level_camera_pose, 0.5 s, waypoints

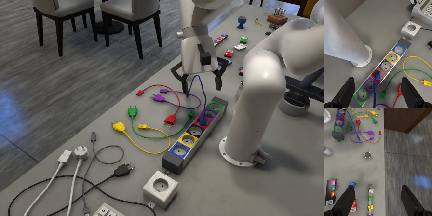R 216 347 1072, -44 84 -31, -81 -23 54, 89. L 138 458 622, 18 81 -56, -98 13 -12, 89. Camera 627, 3 65 76, 100 -4 0
R554587518456584469419477554089 L535614406518581444402513488089

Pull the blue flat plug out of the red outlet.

L538614405513577437402501481089
